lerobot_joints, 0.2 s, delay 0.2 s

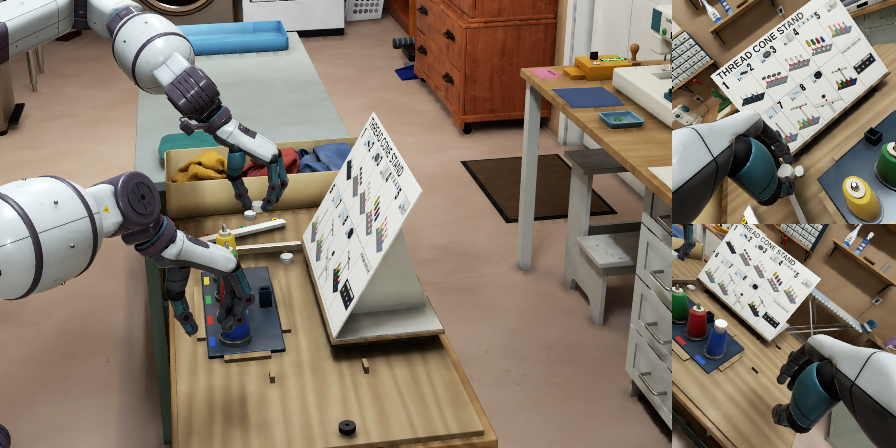R joints 137 85 -117 134 61 -55 46, 567 -329 181, 0 0 -100, 98 22 0, 33, tips 21 31 153, 33 84 154, 9 85 154. L joints 131 57 -116 123 52 -56 70, 686 190 154, 2 -1 -100, -99 17 -2, 17, tips 21 -36 153, 34 -74 155, 9 -74 154. Torso joints 442. Base. Camera 563 -1747 971, 13 90 -41, 99 -15 -2
{"right_j1.pos": 136.7, "right_j2.pos": 84.9, "right_j3.pos": -116.8, "right_j4.pos": 134.4, "right_j5.pos": 60.8, "right_j6.pos": -55.5, "right_j7.pos": 46.0, "right_grip.pos": 28, "right_thumb_x.pos": 21.1, "right_thumb_y.pos": 31.4, "right_thumb_z.pos": 153.1, "right_index_x.pos": 33.3, "right_index_y.pos": 84.4, "right_index_z.pos": 154.5, "right_middle_x.pos": 8.6, "right_middle_y.pos": 84.7, "right_middle_z.pos": 154.1, "left_j1.pos": 130.6, "left_j2.pos": 57.3, "left_j3.pos": -115.7, "left_j4.pos": 122.5, "left_j5.pos": 51.7, "left_j6.pos": -55.6, "left_j7.pos": 70.2, "left_grip.pos": 14, "left_thumb_x.pos": 21.1, "left_thumb_y.pos": -36.3, "left_thumb_z.pos": 153.2, "left_index_x.pos": 34.3, "left_index_y.pos": -73.9, "left_index_z.pos": 154.7, "left_middle_x.pos": 8.6, "left_middle_y.pos": -74.0, "left_middle_z.pos": 154.0, "t1.pos": 441.7, "forward.pos": 0.0, "left.pos": 0.0, "turn_left.pos": 0.0}

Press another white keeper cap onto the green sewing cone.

{"right_j1.pos": 137.0, "right_j2.pos": 85.0, "right_j3.pos": -116.5, "right_j4.pos": 134.5, "right_j5.pos": 61.1, "right_j6.pos": -55.7, "right_j7.pos": 45.8, "right_grip.pos": 27, "right_thumb_x.pos": 20.9, "right_thumb_y.pos": 31.4, "right_thumb_z.pos": 153.1, "right_index_x.pos": 33.2, "right_index_y.pos": 84.3, "right_index_z.pos": 154.5, "right_middle_x.pos": 8.6, "right_middle_y.pos": 84.6, "right_middle_z.pos": 154.1, "left_j1.pos": 132.1, "left_j2.pos": 48.7, "left_j3.pos": -113.5, "left_j4.pos": 128.9, "left_j5.pos": 51.3, "left_j6.pos": -64.3, "left_j7.pos": 82.4, "left_grip.pos": 2, "left_thumb_x.pos": 22.3, "left_thumb_y.pos": -51.4, "left_thumb_z.pos": 149.5, "left_index_x.pos": 32.3, "left_index_y.pos": -66.5, "left_index_z.pos": 151.7, "left_middle_x.pos": 8.3, "left_middle_y.pos": -67.1, "left_middle_z.pos": 151.3, "t1.pos": 439.4, "forward.pos": 0.0, "left.pos": 0.0, "turn_left.pos": 0.0}
